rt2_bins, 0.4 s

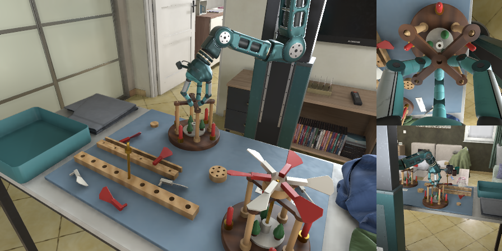R 280 -212 168, 0 -4 -100, -81 59 -2, 22, tips 0 -25 151, 22 13 151, -7 4 151. Base. Camera 1015 177 566, -74 -43 -52, -51 86 1

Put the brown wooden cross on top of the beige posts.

0 128 128 130 128 128 128 167 128 117 128 137 134 129 110 139 129 128 128 128
